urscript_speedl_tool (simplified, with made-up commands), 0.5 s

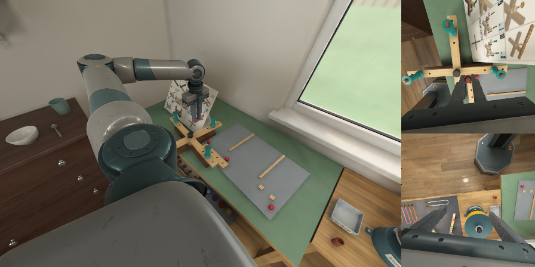R 628 299 -91, 0 100 0, -47 0 88, 128. L -22 508 611, 1 100 0, 77 0 64, 20. Base. Head 62 45. Camera 690, 0 71 70, 100 0 0

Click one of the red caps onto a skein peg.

right: speedl(in_tool([0.000, 0.001, 0.000, 0.00, 0.00, 0.00]), a=5)
right: rq_move(0)
left: speedl(in_tool([0.221, -0.048, -0.052, 0.00, 0.00, 0.00]), a=5)
left: rq_move(236)
set_base([0.000, 0.000, 0.000])
set_head([0.00, 0.00])
